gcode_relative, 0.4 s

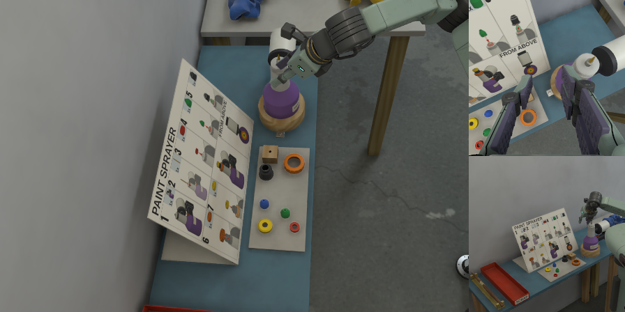R 763 57 278, 60 1 -80, -1 -100 -3, 38. Base. Camera 380 692 1143, 36 -39 -85, -85 -52 -12

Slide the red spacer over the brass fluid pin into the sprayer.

G91 G1 X-49.4 Y77.4 Z-33.5 A1.3 B8.2 C-8.3 S38.0
